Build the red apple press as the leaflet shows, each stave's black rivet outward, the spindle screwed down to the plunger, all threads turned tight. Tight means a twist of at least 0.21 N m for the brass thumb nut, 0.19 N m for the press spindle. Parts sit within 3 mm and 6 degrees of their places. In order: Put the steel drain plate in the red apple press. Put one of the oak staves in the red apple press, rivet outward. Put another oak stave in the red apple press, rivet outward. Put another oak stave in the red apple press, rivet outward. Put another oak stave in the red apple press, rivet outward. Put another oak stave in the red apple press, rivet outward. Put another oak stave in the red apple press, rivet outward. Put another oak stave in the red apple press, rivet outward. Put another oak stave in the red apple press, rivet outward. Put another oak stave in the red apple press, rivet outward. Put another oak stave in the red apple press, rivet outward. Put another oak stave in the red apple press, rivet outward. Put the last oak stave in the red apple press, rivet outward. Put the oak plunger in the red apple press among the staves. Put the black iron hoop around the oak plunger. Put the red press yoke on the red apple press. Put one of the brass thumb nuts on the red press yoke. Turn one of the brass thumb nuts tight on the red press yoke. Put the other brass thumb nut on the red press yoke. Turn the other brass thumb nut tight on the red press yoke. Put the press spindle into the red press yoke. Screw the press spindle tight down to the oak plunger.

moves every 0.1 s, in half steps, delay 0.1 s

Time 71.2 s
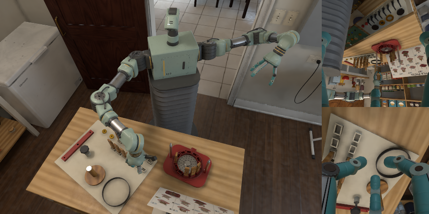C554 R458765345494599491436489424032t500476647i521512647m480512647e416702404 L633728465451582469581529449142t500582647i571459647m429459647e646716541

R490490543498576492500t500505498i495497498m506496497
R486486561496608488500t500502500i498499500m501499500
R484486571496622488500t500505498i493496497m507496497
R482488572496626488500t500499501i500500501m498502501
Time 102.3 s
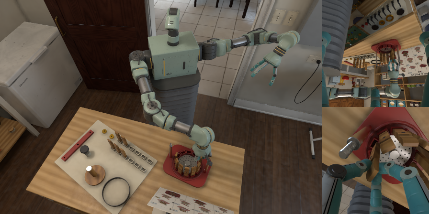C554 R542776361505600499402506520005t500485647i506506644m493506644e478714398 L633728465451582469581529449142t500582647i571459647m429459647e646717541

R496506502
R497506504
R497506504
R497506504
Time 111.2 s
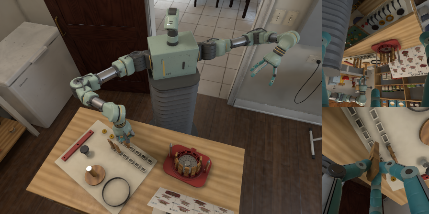C554 R442751381499600500401499516005t500485646i507505644m493505644e388699425 L633728465451582469581529449142t500582647i571459647m429459647e646717541

R622442542499642503500t500515492i488492491m512492491
R624450541499642503500
R627458539498642501500
R631464533498642501500
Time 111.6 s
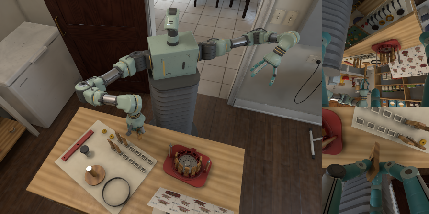C554 R461741387498600501439498579005t500485646i506506643m494506643e399696416 L633728465451582469581529449142t500582647i571459647m429459647e646717541

R633472529498642501500
R635482519498642501500e633522431
R636496512499642503500e638530437
R635512497499642503500i489491492e637532447
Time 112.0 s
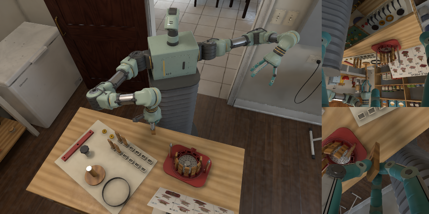C554 R481737392498600501509499600005t500485646i506506643m494506643e416697405 L633728465451582469581529449142t500582647i571459647m429459647e646717541

R628530483496640502500e631530458
R618550467496640502500e621536468
R606566458496640502500e609544476
R588586451496642502500e590558484
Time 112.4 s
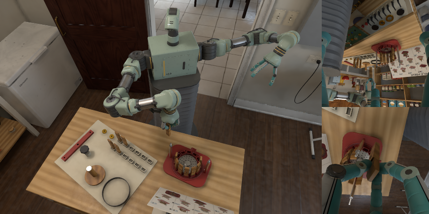C554 R502740390497600502575501567005t500485646i506506643m494506643e437702397 L633728465451582469581529449142t500582647i571459647m429459647e646717541

R567600446495642503500e572564488
R539612444495642503500e549582495
R517620444496638504500e534594501
R503622452495628503500e523606506
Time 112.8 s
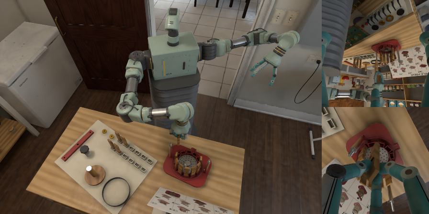C554 R515755381497600502600503497005t500485646i506506643m494506643e449711395 L633728465451582469581529449142t500582647i571459647m429459647e646717541

R496614462495610503500
R495584478496576502500
R495546489498544501500
Rt500512494i492493494m509492494
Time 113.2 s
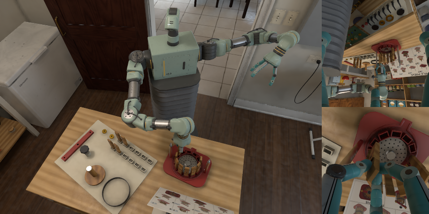C554 R515773374497600503580504440005t500485646i506506643m494506643e452726396 L633728465451582469581529449142t500582647i571459647m429459647e646717541

Rt500510495i494494496m506494496
hold
hold
R497504504502496504500
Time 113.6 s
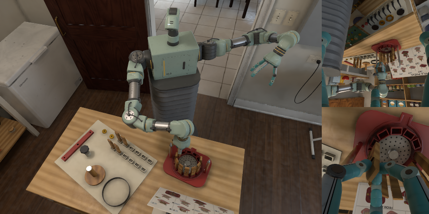C554 R515775374497600503574504433005t500485646i506506644m494506644e452728397 L633728465451582469581529449142t500582647i571459647m429459647e646717541

R498510505504494507500
R498512505504494509500
R500510504
R499508503
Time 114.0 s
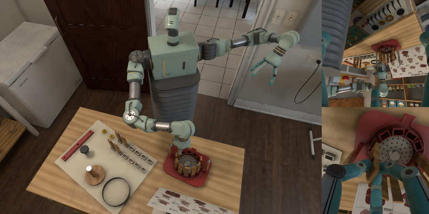C554 R515776374494600504576507435005t500485646i506506644m494506644e453728397 L633728465451582469581529449142t500582647i571459647m429459647e646717541

R499506503
R496506502
R496506502
R496506502
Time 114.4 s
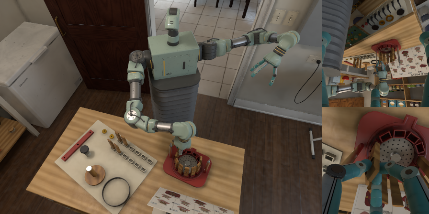C554 R515778374492600505576509436005t500485646i506506644m494506644e454728397 L633728465451582469581529449142t500582647i571459647m429459647e646717541

R496506502
R496512502
R497520504
R497528504
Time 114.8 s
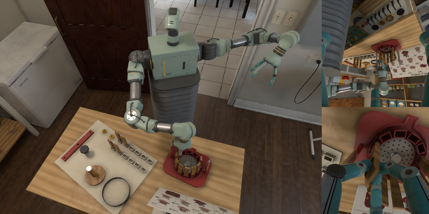C554 R515779374492600505576509436005t500485646i506506644m494506644e454729397 L633728465451582469581529449142t500582647i571459647m429459647e646717541

R496530502
R498522501
hold
hold
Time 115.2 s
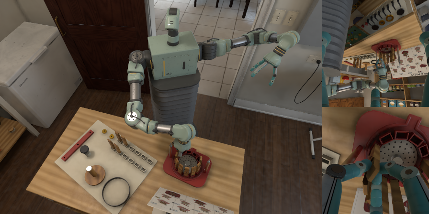C554 R515784374492600505576509436005t500485646i506506644m494506644e454732398 L633728465451582469581529449142t500582647i571459647m429459647e646717541

Rt500511495i493493495m507493495
Ri494494495m506494495
hold
R496500502t500509496i495495496m506495496
Rt500503499i498498499m502498499
Rt500499500i501500500m499500500
Rt500498500i502501501m498501501
Rt500497499i503502500m497502500
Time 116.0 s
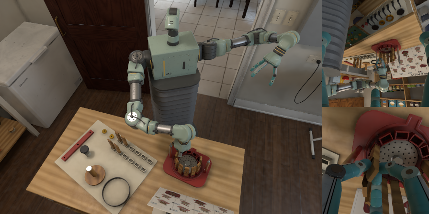C554 R515785374492600505576509436008t500483647i507507644m493507644e454733398 L633728465451582469581529449142t500582647i571459647m429459647e646717541

Rt500496499i504502500m496502500
Rt500492500i511505501m490505501
Rt500495500i510504502m490504502
Ri509503502m491503502
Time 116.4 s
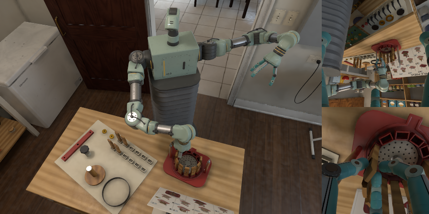C554 R515785374492600505576509436021t500477646i513510644m487510644e454733398 L633728465451582469581529449142t500582647i571459647m429459647e646717541

Ri505501502
R497490504t500502500i501500501m499500501
R496456502500496500500t500503499i497498499m504497499
R496414502499490498500t500502501i499499501m500499501
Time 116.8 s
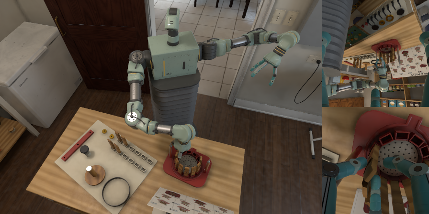C554 R515784374492600505576509436029t500477646i519512646m481511646e454733398 L633728465451582469581529449142t500582647i571459647m429459647e646717541

R491368504501472497500t500504499i494496498m505497498
R483340511502456495500t500500501i501501501m498501501
R465328524502442495500
R444330535502436495500t500498501i503502501
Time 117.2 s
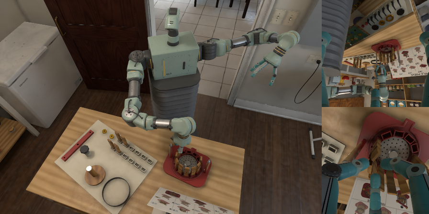C554 R514765375493600504585508448023t500480646i516510646m483510646e453721396 L633728465451582469581529449142t500582647i571459647m429459647e646717541

R412352551504434494500e412378513
R383378561504432496500e385400524
R355420568504432496500e353436538
R337456568503432496500e339470550
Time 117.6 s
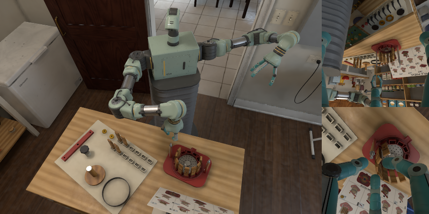C554 R501743382495600502598505481027t500478647i519511647m481511647e440703397 L633728465451582469581529449142t500582647i571459647m429459647e646717541

R327492565503432496500
R322518560503432496500
R324542555503432496500
R330562550503432496500
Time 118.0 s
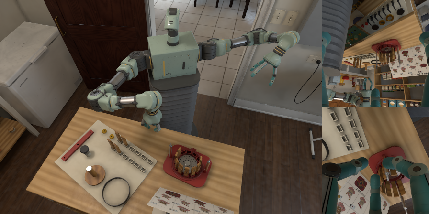C554 R475741391497600501598503517028t500478647i519511647m481511647e414699406 L633728465451582469581529449142t500582647i571459647m429459647e646717541

R338582543503432496500
R347600534501432497500
R357616527500432496500
R367628520498434496500
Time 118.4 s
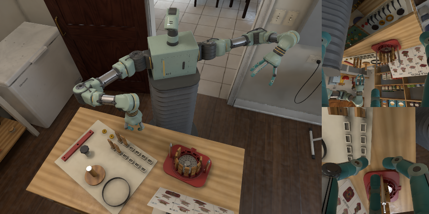C554 R450754397498600501586501551028t500478647i519511647m481511647e390705422 L633728465451582469581529449142t500582647i571459647m429459647e646717541

R379634514498436496500
R394628511499442498500
R424594509499458498500
hold
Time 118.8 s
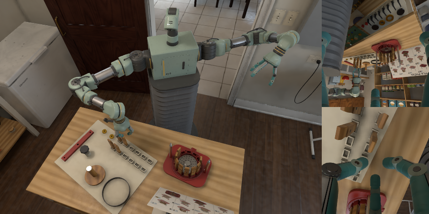C554 R432775399500600501564499577028t500478647i519511647m481511647e377713439 L633728465451582469581529449142t500582647i571459647m429459647e646717541

R482520505
R495504503498496501500
hold
hold
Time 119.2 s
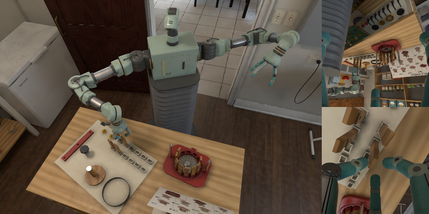C554 R429779399500600500559500581028t500478647i519511647m481511647e374715444 L633728465451582469581529449142t500582647i571459647m429459647e646717541

R499514503
R499532503
R501546502
R501550502
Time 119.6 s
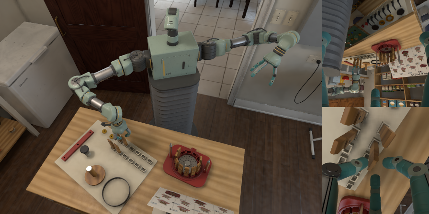C554 R429782399500600500558500581028t500478647i519511647m481511647e374715443 L633728465451582469581529449142t500582647i571459647m429459647e646717541

R501536502
hold
R498506501
Rt500504500i497498500m504498500
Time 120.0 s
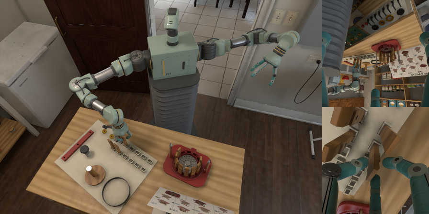C554 R429788399500600500558500581028t500478647i519511647m481511647e375718443 L633728465451582469581529449142t500582647i571459647m429459647e646717541

Rt500505500i496497500
Rt500505500m505498500
Rt500505500i496497500m505497500
Rt500505500i496497500m504497500
